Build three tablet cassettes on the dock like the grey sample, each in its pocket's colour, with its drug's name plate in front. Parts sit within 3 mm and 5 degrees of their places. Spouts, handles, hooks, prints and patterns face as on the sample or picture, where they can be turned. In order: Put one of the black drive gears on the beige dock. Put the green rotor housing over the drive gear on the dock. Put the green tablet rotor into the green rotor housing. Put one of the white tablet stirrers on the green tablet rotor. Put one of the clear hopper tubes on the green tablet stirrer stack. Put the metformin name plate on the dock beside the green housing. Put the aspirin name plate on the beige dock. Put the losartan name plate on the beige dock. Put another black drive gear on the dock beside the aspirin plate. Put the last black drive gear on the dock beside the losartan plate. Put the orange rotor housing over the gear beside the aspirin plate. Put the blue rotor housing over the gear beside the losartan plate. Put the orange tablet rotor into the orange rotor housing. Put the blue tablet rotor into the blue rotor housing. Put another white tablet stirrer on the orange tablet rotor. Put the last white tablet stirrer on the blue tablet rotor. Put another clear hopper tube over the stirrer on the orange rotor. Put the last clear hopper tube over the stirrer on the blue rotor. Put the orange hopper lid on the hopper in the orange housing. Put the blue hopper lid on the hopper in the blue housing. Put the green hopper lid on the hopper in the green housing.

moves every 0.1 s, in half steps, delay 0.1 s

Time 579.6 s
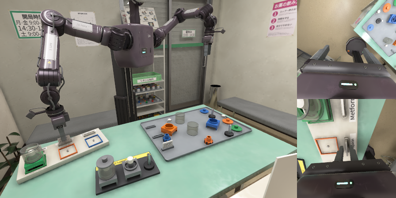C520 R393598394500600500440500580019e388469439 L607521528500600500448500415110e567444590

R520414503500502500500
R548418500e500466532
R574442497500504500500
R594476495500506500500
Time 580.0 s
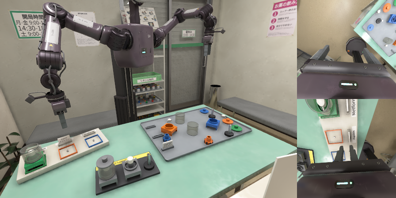C520 R400581393500600500441500580019e388460447 L607521528500600500448500415110e567444590

R603500495500506500500
R604510494499506498500
R604514494501508497500
R604514496502508499500
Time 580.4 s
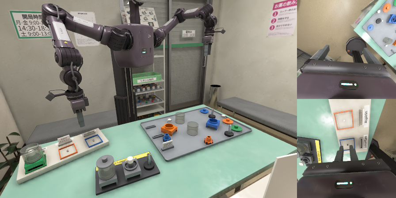C520 R426581391500600500445500584019e391465438 L607522528500600500448500415110e567444590

R604512496500506500500e523544439
R604512496500506500500e527548439
R605514495500508500500
R604514494500508500500
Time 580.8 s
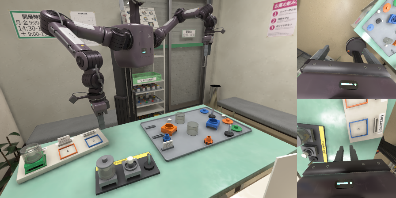C520 R446584390500600500449500586019e395472428 L607521528500600500448500415110e567444590

R604512494500508500500
R604512496499508498500
R604514496497506499500
R603512495498506501500
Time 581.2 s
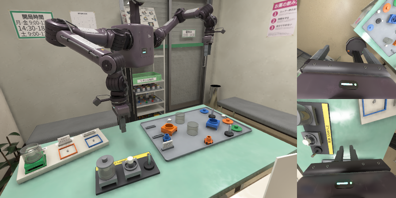C520 R469588388500600500455500589019e406482414 L607522528500600500448500415110e567444591

R603512495500508500500
R603514495500506500500
R604514496500506500500
R602512497499506498500e594540474
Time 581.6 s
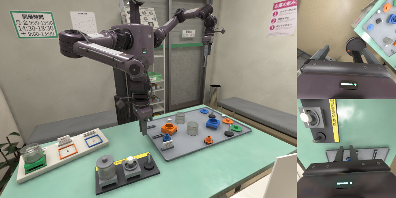C520 R493591386500600500459499591019e423494404 L607521528500600500448500415110e567444591

R594510495499504498500e589532482
R578508495e581526489
R559506499
R537504500
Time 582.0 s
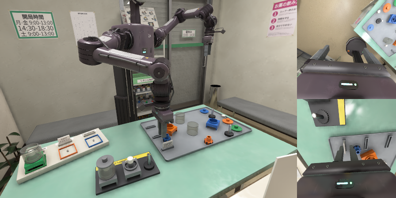C520 R512594385500600500462500592019e442502399 L607522528500600500448500415110e567444591

R517502502
hold
R499498503
hold
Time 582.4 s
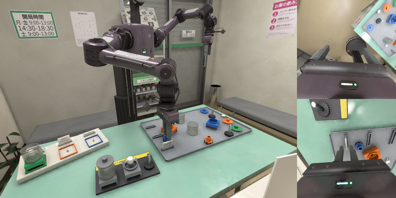C520 R516594385500600500462500592019e447503399 L607521528500600500448500415110e567444591

hold
R500508500
R500520500
R499532503
R499538503
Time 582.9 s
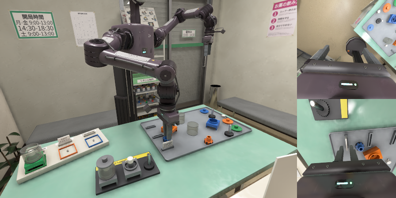C520 R516597385500600500462500592019e448504399 L607521528500600500448500415110e567444591

R497538502
R499530503
R499518503
R499510503
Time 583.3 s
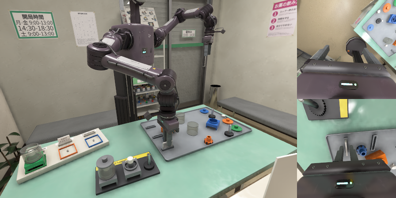C520 R516605385500600500462500592019e449507400 L607521528500600500448500415110e567444591

hold
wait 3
R498498501500500500481
hold
hold
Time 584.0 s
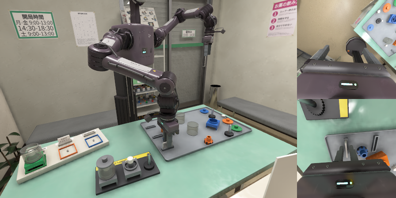C520 R516606385500600500461500592019e450508400 L607521528500600500448500415110e567444591

hold
hold
hold
R499496503
R499484503
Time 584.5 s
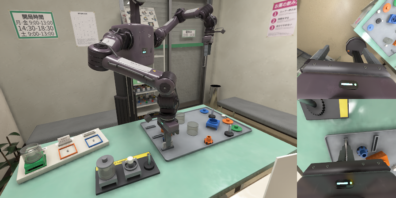C520 R516606385500600500461500592004e450508400 L607521528500600500448500415110e567444591

R493472504
R468460509
R441456517500496500500
R417466524500494500500
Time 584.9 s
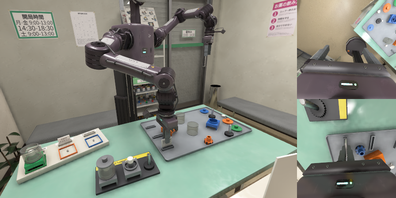C520 R514601385500600500461500592004e446505400 L607522528500600500448500415110e567444591

R405478527500494500500
R400486527500492500500
R403488528500492500500
R403490528501492502500
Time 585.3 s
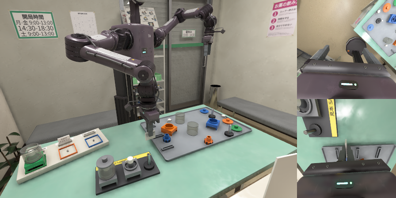C520 R494595391500600500457501590004e427497402 L607521528500600500448500415110e567444591

R401490529501492502500
R401490529500492500500
R401488529500492500500e434448546
R401488529500490500500
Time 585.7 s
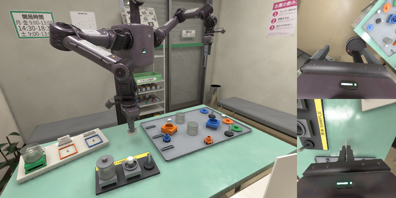C520 R472594396500600500451500587004e411485410 L607521528500600500448500415110e567444591

R403490528502492499500
R401490529500492500500
R403490528500492500500
R403490528500492500500e467450563
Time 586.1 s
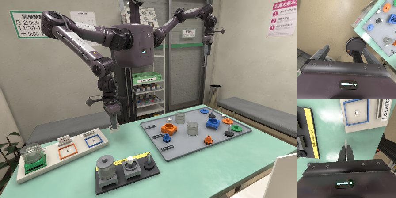C520 R448591403500600500445500583004e397469426 L607521528500600500448500415110e567444591

R401494529500492500500e473456561
R403500528500494500500e481460552
R406506526500496500500e489468541
R422516521e493482525
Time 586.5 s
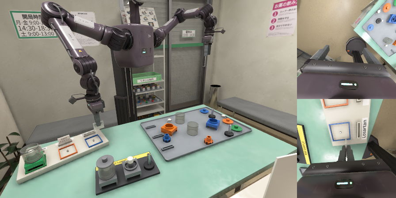C520 R429590408500600500441500581004e392462436 L607521528500600500448500415110e567444591

R443524516500498500500e498498508
R466522510
R487518505
R495510503
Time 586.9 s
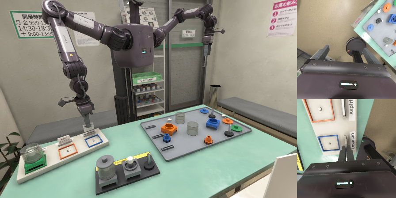C520 R416595411500600500440500580004e392460439 L607521528500600500448500415110e567444590

R499504503
hold
hold
hold
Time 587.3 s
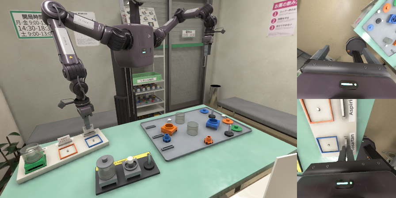C520 R416597411500600500440500580004e392461438 L607521528500600500448500415110e567444590

hold
R498502501
R498506501
R498508501
R498508501
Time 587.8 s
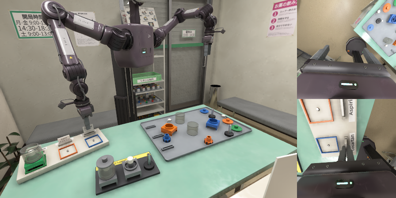C520 R416598411500600500440500580004e392462437 L607521528500600500448500415110e567444590

R498506501
R499506503
R499508503
R499508503
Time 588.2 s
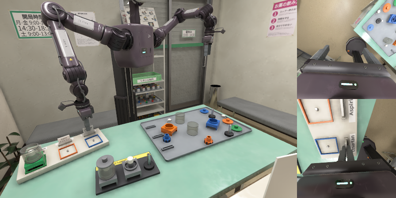C520 R416600411500600500440500580004e392463436 L607521528500600500448500415110e567444590

R499506503
R498506501
R498504501
R499502503
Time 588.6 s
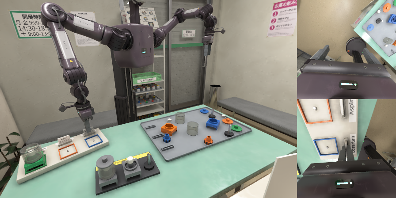C520 R416601411500600500440500580004e392464435 L607521528500600500448500415110e567444590

hold
hold
R498500501
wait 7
R499498503500500500522
hold
hold
hold
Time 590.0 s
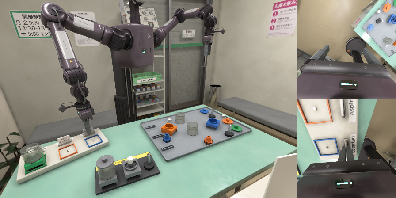C520 R416601411500600500440500580004e392464435 L607521528500600500448500415110e567444590

hold
hold
R499496503
R499484503
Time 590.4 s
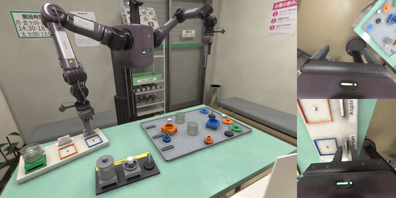C520 R416601411500600500440500580026e392464435 L607521528500600500448500415110e567444590

R499466503
R502438503
R512414500
R534410495
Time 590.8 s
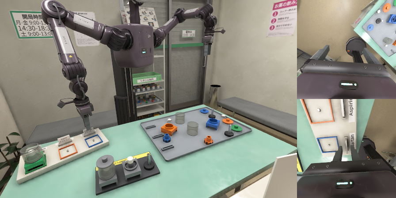C520 R416594411500600500440500580026e392458440 L607521527500600500448500415110e567444590

R560424491e503478521
R583456485500500500500e503508485
R600486478e509532447
R605506475e517548421
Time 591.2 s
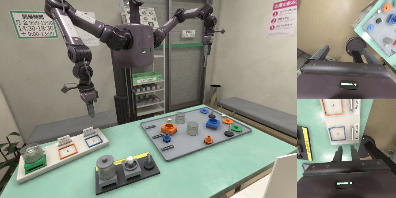C520 R428578409500600500440500580026e393453445 L607522528500600500448500415110e567444590

R604512476e525556414
R604514477e532564415
R604512480
R604512480
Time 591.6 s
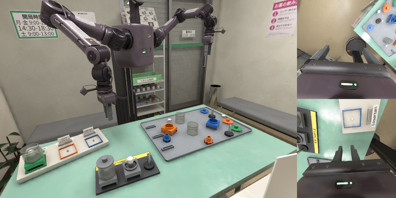C520 R451580403500600500440500580026e398465427 L607522527500600500448500415110e567444590

R604512480
R604512480
R603512478
R603512478
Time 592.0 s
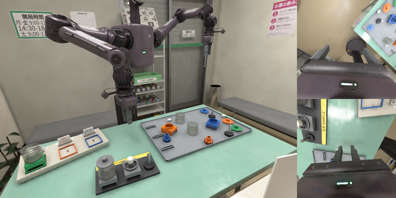C520 R474583398500600500440500580026e409481411 L607521528500600500448500415110e567444591

R603512478
R604512480
R604512480e603558474
R604512480e607534478
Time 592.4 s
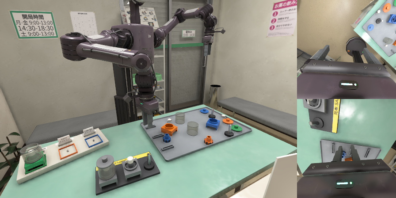C520 R498586392500600500440500580026e427499403 L607521528500600500448500415110e567444591

R604510480e610514483
R602512481e610502491
R603512478e618490497
R603512478e621486507
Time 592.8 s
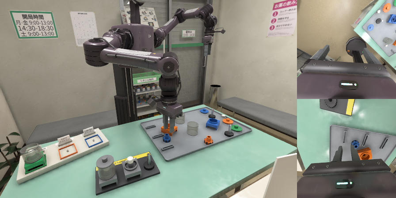C520 R521589387500600501440499580026e451503399 L607521528500600500448500415110e567444591

R597508477e620490517
R583508480
R568506487
R546504492
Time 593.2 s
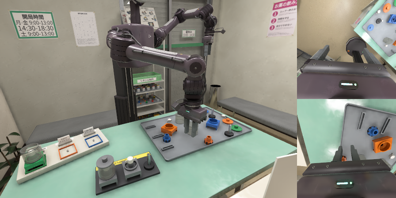C520 R543592382500600500439499580026e475501402 L607522528500600500448500415110e567444591

R525502495
hold
R498500501
hold
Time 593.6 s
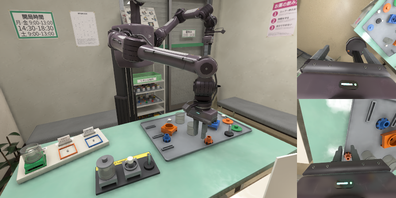C520 R550593381500600500439500580026e483502405 L607522528500600500448500415110e567444591

hold
hold
hold
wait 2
B501501501
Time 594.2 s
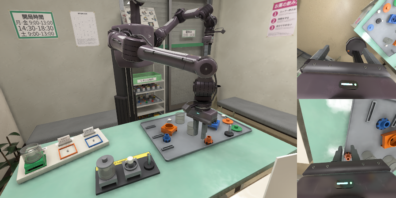C520 R550593381500600500440500580026e483502405 L607522528500600500448500415110e567444591

B507508510
R498498504 B517521525
B525532539
B529538545
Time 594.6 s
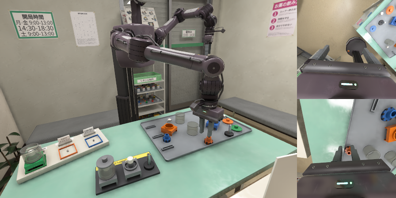C520 R562593386501600501436500577026e493502408 L612520536501600501452501412110e570444596

B529537543
B523529534
B512515519
hold
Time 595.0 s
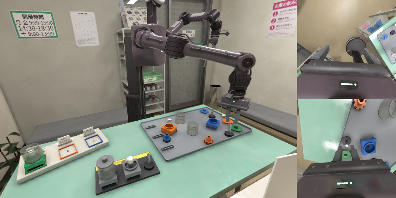C520 R600593409499600499427500568026e526502419 L632523564499600499463499407110e578444616

hold
hold
hold
hold
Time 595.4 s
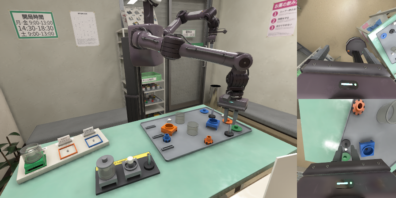C520 R594593405501600500427500569026e526502419 L626520560501600501463501407110e578443617

hold
hold
hold
hold
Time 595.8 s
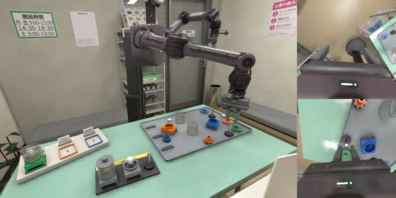C520 R598593408500600500427500568026e528502420 L630522563499600500463500407110e579444617

hold
R496510500
R496524500
R496534500
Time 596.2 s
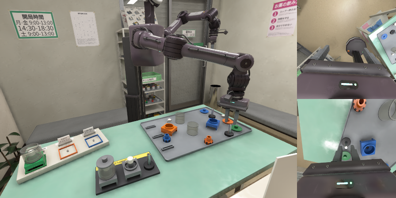C520 R597595407500600500427500568026e528502420 L629521561500600500463500407110e578444617

R496536500
R494528501
R495516503
hold
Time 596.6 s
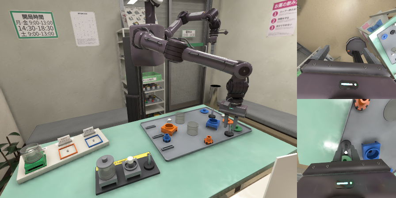C520 R596602407500600500427500568026e529506422 L629522562500600500463500407110e578444617

R498500501
hold
hold
hold
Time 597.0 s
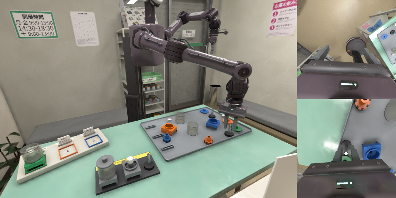C520 R596603406500600500427500568026e529506422 L629522562500600500463500407110e578444617

hold
hold
R497496502
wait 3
R497498502500500500481
hold
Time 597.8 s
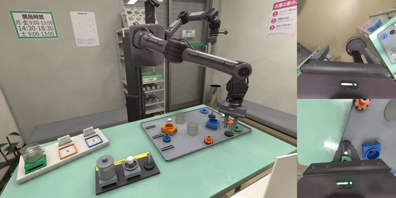C520 R596602406500600500427500568026e529506422 L629522562500600500463500407110e578444617

hold
hold
hold
hold
R497490502
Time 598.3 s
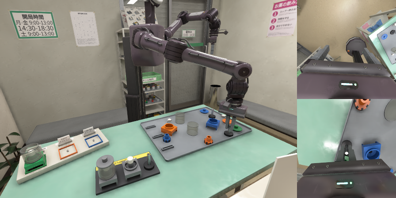C520 R596602407500600500427500568011e529506422 L629522562500600500463500407110e578444617

R494476501
R478456498
R452438497
R426438491
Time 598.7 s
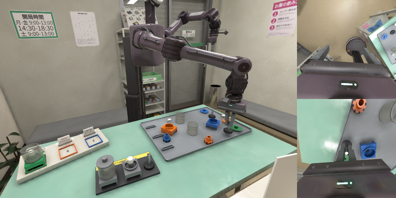C520 R594596406500600500427500568011e526504419 L629522562500600500463500407110e578444617

R406452489502498499500e413466455
R395468486e405464462
R391482486501498502500 L498500501
R392490488501498502500
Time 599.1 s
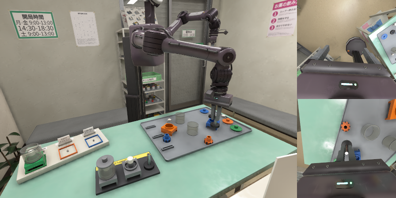C520 R573586403501600500426501568011e505497409 L629521562500600500463500407110e578444617

R392494488500498500500
R389496487500498500500
R389496487500496500500
R391496486
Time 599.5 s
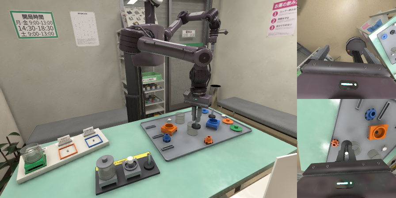C520 R546585399501600500425501566011e475493407 L629522562500600500463500407110e579444617

R391496486501498502500
R391496486501498502500
R392496488500498500500
R390496489500498500500
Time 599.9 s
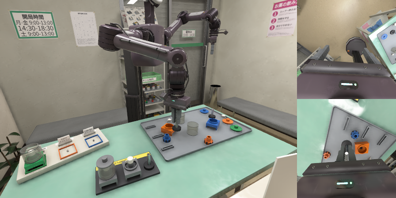C520 R525585396500600500424500565011e460490411 L629521562500600500463500407110e579444617

R392496488500498500500
R391496486500498500500
R391496486500498500500e435478548
R390496489500496500500e442480551
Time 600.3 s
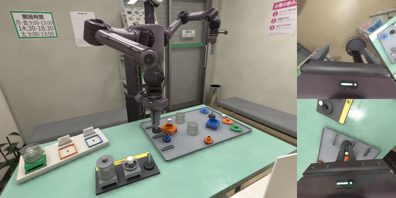C520 R501584393500600500423500564011e442483420 L629521562500600500463500407110e579444617

R392496488e451478548
R391496486498498501500e459476546
R393496485498498501500e462476547
R389496487
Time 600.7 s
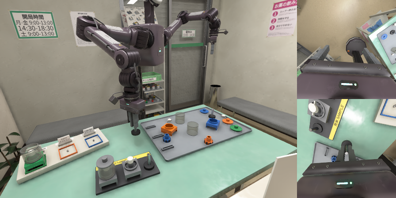C520 R477584390500600500421500562011e430478432 L629521562500600500463500407110e579444617

R391494486500498500500
R391496486
R392496488500498500500e483488530
R389496487
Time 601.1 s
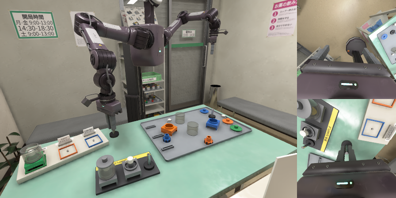C520 R453584386500600500420500561011e424473441 L629522562500600500463500407110e579444617

R391496486498498501500
R392496488
R392500488500498500500
R392506488500498500500e502510492
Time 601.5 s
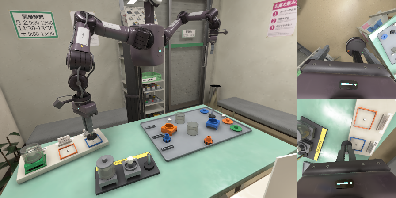C520 R425583382500600500419500559011e423471444 L629522562500600500463500407110e579444617

R394516487e503522485
R408528488e506530478
R429538492e506538478
R456538495e503540485
